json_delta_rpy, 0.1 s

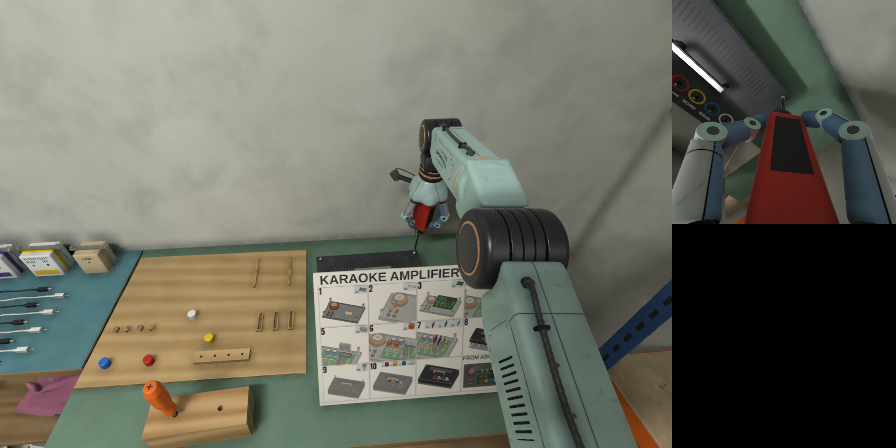R 708 -29 204, 9 -4 -99, 43 -90 8, 41, tips 0 -27 145, 28 14 146, -22 15 145. Base. Camera 52 209 762, 76 -1 -65, -2 -100 0

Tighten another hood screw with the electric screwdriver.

{"arm": {"grip": 0.18}}
